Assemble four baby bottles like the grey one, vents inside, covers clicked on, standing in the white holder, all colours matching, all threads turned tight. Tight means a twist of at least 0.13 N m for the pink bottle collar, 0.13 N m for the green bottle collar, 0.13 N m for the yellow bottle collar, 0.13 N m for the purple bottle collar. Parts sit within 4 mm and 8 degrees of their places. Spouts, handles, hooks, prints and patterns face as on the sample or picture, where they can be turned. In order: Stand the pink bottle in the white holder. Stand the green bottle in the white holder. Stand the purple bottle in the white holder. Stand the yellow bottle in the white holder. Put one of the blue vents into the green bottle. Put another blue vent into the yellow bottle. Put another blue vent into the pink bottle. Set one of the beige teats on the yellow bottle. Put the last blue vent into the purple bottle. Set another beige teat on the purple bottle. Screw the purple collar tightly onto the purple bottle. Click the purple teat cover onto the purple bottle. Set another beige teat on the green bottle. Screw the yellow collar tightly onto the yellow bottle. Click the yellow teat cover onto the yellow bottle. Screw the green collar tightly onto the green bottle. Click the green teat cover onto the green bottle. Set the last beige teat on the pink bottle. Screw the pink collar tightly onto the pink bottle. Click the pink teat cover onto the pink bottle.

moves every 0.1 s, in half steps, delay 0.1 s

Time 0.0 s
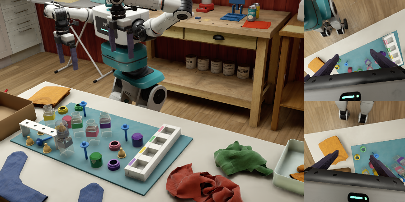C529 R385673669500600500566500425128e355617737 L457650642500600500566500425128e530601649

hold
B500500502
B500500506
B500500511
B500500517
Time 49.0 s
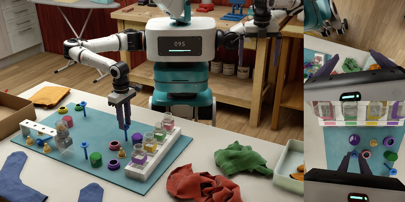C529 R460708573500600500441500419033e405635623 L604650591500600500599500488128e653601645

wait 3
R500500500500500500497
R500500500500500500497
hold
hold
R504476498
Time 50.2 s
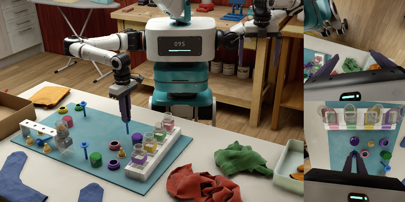C529 R464696572500600500441500419015e406631622 L604650591500600500599500488128e653601645

R568430471
R576438468
R580446466e566464452
R581454465e572466454
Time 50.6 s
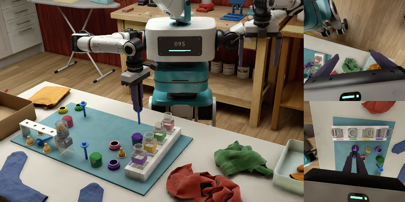C529 R481680565500600500441500419015e422621609 L604650591500600500599500488128e653601645

R580464466e572474460
R569482473e563486467
R554496478
R530502487
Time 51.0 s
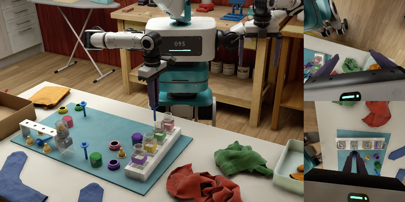C529 R495675559499600500441500419015e433618602 L604650591500600500599500488128e653601645

hold
hold
hold
hold
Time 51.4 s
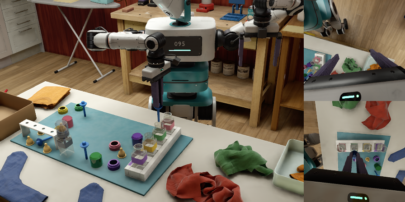C529 R497675558500600500441500419015e437618601 L604650591500600500599500488128e653601645

hold
R498522499
R498548499
R500564500
R500568500
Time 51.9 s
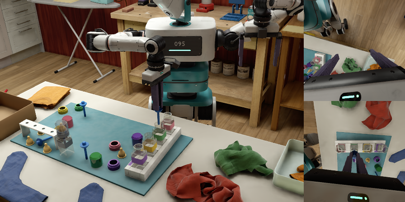C529 R497680558500600500441500419015e436620600 L604650591500600500599500488128e653601645

R500560500
R500548500
R500534500
R500522500
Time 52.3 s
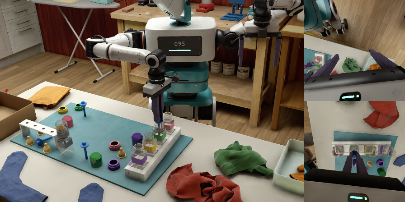C529 R497693558500600500441500419015e435626599 L604650591500600500599500488128e653601645

R500512500
hold
hold
R500502500501500498514
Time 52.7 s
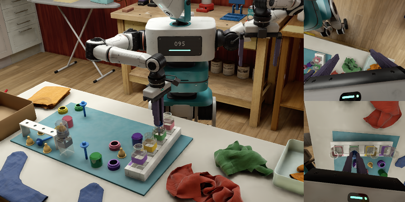C529 R497696558500600500441500419015e435628599 L604650591500600500599500488128e653601645

hold
hold
hold
hold
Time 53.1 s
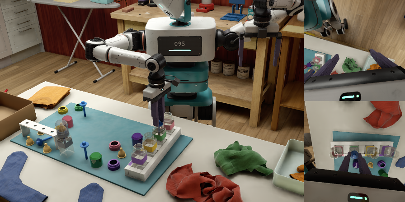C529 R497696558500600500441500419029e435628599 L604650591500600500599500488128e653601645

hold
R500486500
R498462499
R489452498500500500504
R473458495
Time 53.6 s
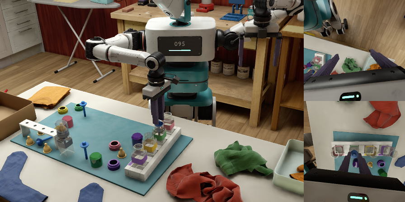C529 R497693558500600500441501419029e435626599 L604650591500600500599500488128e653601645

R450476491
R425500485
R408516483e445510532
R400524481e446512535
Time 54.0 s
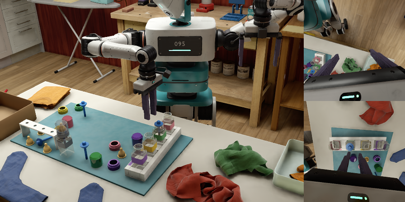C529 R487687556500600500441500419033e428625603 L604650591500600500599500488128e653601645

R398524480
R398524480
R397524481499500502500
R398524483
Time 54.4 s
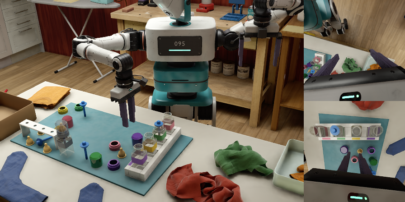C529 R462693551501600500441501419033e415630612 L604650591500600500599500488128e653601645

R400522481
R398522480
R398524480
R400524481
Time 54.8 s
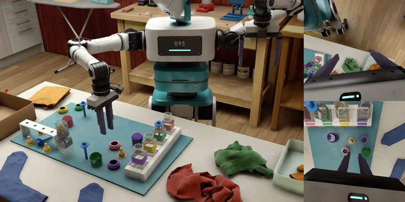C529 R442697547500600500441500419033e411632616 L604650591500600500599500488128e653601645

R411520483
R430516486
R457510492
R481504497
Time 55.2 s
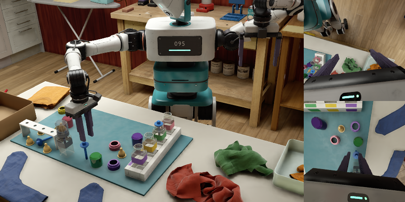C529 R421702543501600500441500419033e409636618 L604650591500600500599500488128e653601645

hold
hold
hold
hold
R501514498
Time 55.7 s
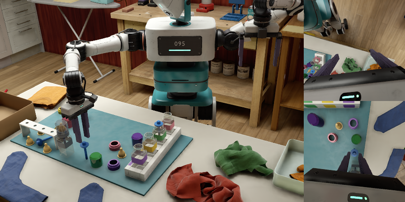C529 R420702543500600500441500419033e409636618 L604650591500600500599500488128e653601645

R501526498
R500528500e500504500
R500522500
R502512501
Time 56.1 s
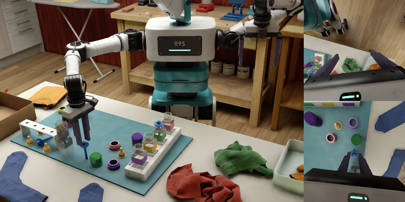C529 R420707543500600500441500419033e409637617 L604650591500600500599500488128e653601645

hold
hold
R500500500500500500479
hold
hold
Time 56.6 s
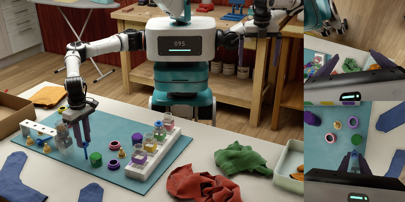C529 R420708543500600500441500419033e409637618 L604650591500600500599500488128e653601645

hold
hold
hold
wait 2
R503474500
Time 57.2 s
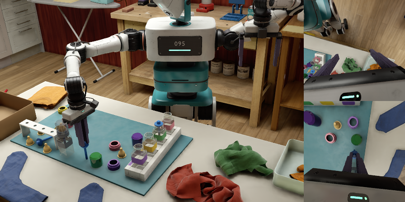C529 R420708543500600500441500419015e409637618 L604650591500600500599500488128e653601645

R510448498
R528430498
R548426497
R568432495
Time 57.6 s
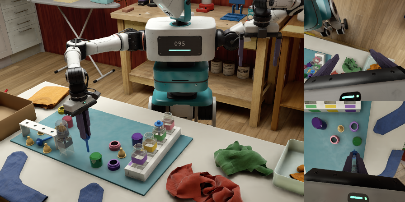C529 R425697543500600500441500419015e410634617 L604650591500600500599500488128e653601645

R585444494
R593454494
R596460494
R599462493
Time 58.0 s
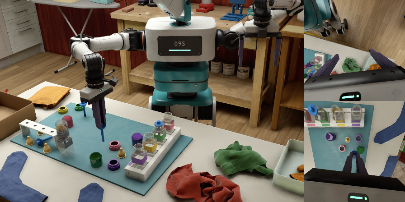C529 R443685542500600500441500419015e415628612 L604650591500600500599500488128e653601645

R600462495e549472468
R600466495e555472468
R600470492
R600478492
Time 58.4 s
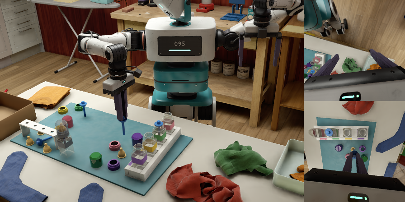C529 R465677540500600500441500419015e426622605 L604650591500600500599500488128e653601645

R599488493
R582496495
R561502497
R531502498
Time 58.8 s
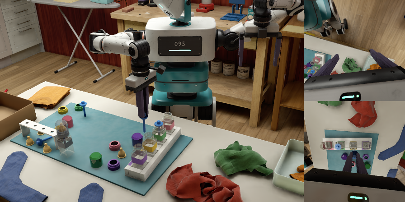C529 R486675539500600500441500419015e441620598 L604650591500600500599500488128e653601645

R510500498
hold
R500500500
R500504500
R500524500
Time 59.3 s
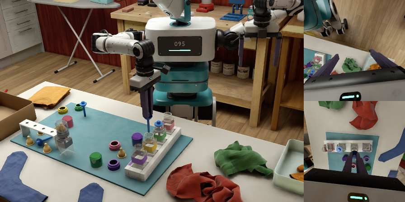C529 R487675539500600500441500419015e442620598 L604650591500600500599500488128e653601645

R498546499
R498562499
R498568499
R500562500
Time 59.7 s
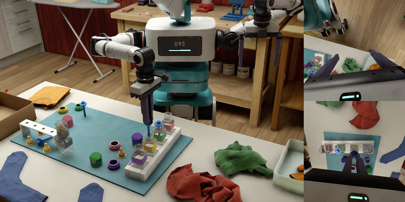C529 R487685539500600500441500419015e440626597 L604650591500600500599500488128e653601645

R501548498
R500532500
R500522500
R500512500
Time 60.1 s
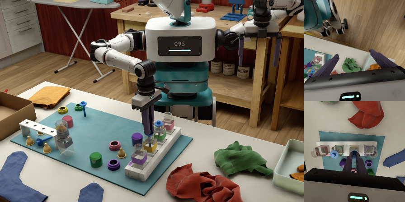C529 R487694539500600500441500419015e439629596 L604650591500600500599500488128e653601645

hold
hold
R500502500500500500514
hold
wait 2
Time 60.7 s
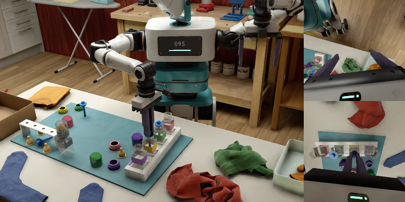C529 R487696539500600500441500419015e439630596 L604650591500600500599500488128e653601645

hold
hold
R499486502
R499466502
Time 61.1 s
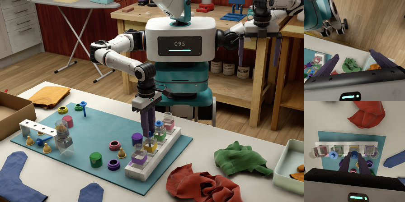C529 R487696539500600500441500419029e439630596 L604650591500600500599500488128e653601645

R489456509500500500504
R477460523
R463476542
R446496562e425492543
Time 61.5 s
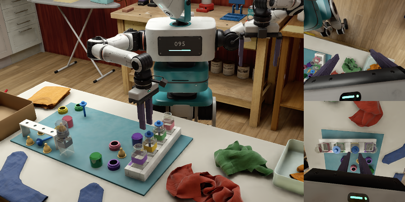C529 R484688542500600500441500419033e436626598 L604650591500600500599500488128e653601645

R434510572e416498554
R431514575
R430514577
R430514577
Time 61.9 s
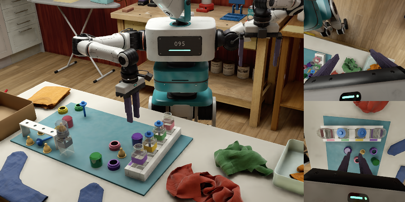C529 R470689558500600499441499419033e419626610 L604650591500600500599500488128e653601645

R432514578
R432514578
R430514577
R430514577
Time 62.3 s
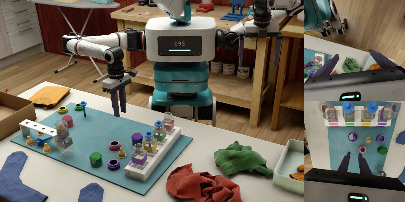C529 R455692575500600499441499419033e403630626 L604650591500600500599500488128e653601645

R430514577
R430514577
R430514577
R432514578
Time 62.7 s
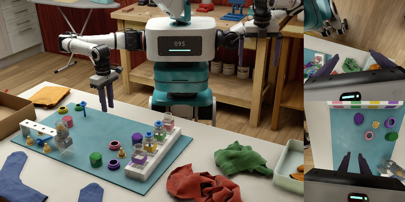C529 R439695592500600499441499419033e393635648 L604650591500600500599500488128e653601645

R430514577
R431514575
R430514577
R430514577e519532609
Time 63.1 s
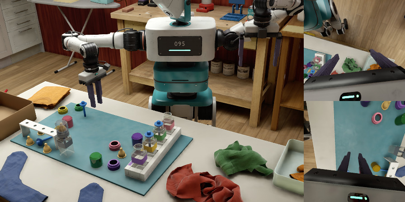C529 R424699609500600499441500419033e391641673 L604650591500600500599500488128e653601645

R433514577e527536600
R433512574
R442512566
R454510553e528504559
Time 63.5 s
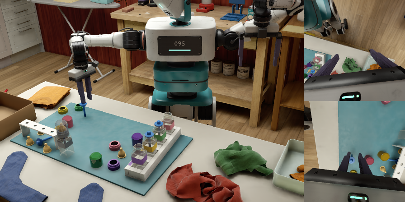C529 R409701625500600499441500419033e397649696 L604650591500600500599500488128e653601645

R470506532e518494537
Re505490512
R499500502
hold
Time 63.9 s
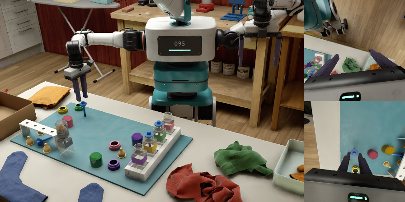C529 R404703631500600500441500419033e401649705 L604650591500600500599500488128e653601645

hold
hold
R500514500
R500526500
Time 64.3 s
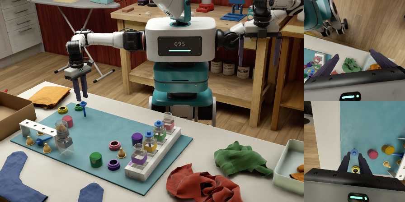C529 R404703631500600500441500419033e401649705 L604650591500600500599500488128e653601645

R500528500
R500522500
R500512500
hold
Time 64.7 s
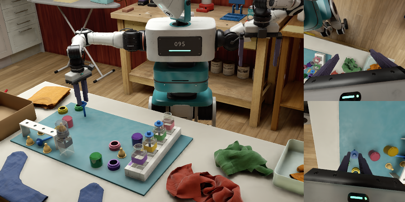C529 R404708631500600500441500419033e401648706 L604650591500600500599500488128e653601645

hold
R500500500500500500479
hold
hold
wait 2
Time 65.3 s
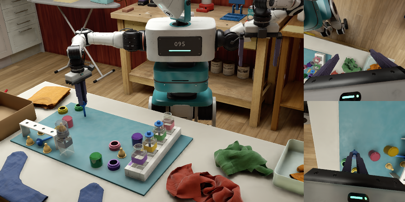C529 R404708631500600500441500419016e401648706 L604650591500600500599500488128e653601645

hold
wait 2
R505478497
R515454492e492508485
R536446481
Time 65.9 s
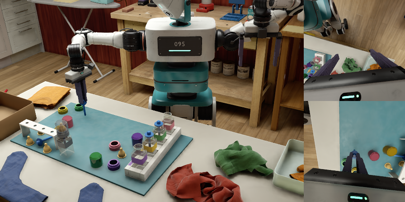C529 R405705631500600500441500419015e401648706 L604650591500600500599500488128e653601645

R557448468
R575458460
R588470454
R592478453
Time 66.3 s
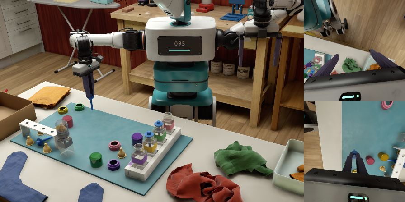C529 R418695623499600500441500419015e396646694 L604650591500600500599500488128e653601645

R592478453
R590478451
R590478451
R590478451
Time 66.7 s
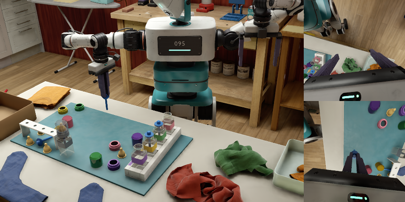C529 R441689612499600500441500419015e391638664 L604650591500600500599500488128e653601645

R592478453e518460385
R592478453e531458386
R590476451e541462390
R592478450e550466395
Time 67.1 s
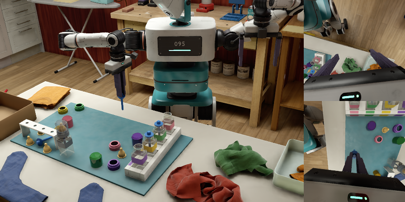C529 R459685603499600501441500419015e395632644 L604650591500600500599500488128e653601645

R592478450e557464404
R592478453
R590478454
R590478451
